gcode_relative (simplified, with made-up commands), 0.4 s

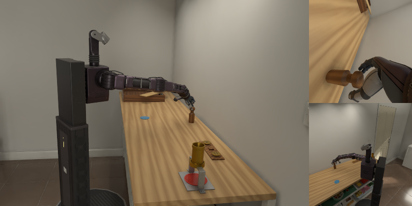R 743 -215 114, 35 -40 -85, 74 67 -1, 57, tips 12 4 105, 20 74 105, 5 74 106, -8 34 55, -17 33 50. Base. Camera -668 -1499 627, 61 75 -25, 78 -62 4

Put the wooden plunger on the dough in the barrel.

G91 G1 X1.2 Y1.5 Z-0.9 A0.6 B-0.2 C-0.5 S47.8
M100 (thumb) -0.1 5.5 0.0
M100 (index) 0.0 -5.2 0.0
M100 (middle) 0.0 -4.8 0.0
